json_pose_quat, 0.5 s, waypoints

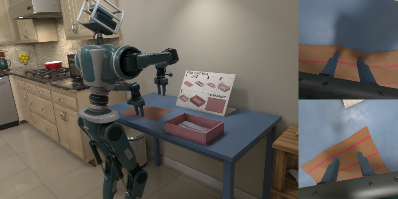R 509 -2 928, -1 0 -100, -11 -99 0, 44. L 301 24 815, 15 0 -99, 0 100 0, 44. Base. Camera -702 -1204 1374, 64 72 -28, 73 -68 -7
{"right": {"position": [0.509, -0.002, 0.928], "rotation": [0.001, 0.998, -0.055, -0.006], "gripper": 0.044}, "left": {"position": [0.301, 0.024, 0.815], "rotation": [0.077, 0.002, 0.997, 0.000], "gripper": 0.044}, "base": [0.000, 0.000, 0.000]}

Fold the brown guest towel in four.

{"right": {"position": [0.525, 0.031, 0.924], "rotation": [0.005, 1.000, 0.000, 0.000]}, "left": {"position": [0.301, 0.025, 0.812], "rotation": [0.076, 0.002, 0.997, 0.001]}}
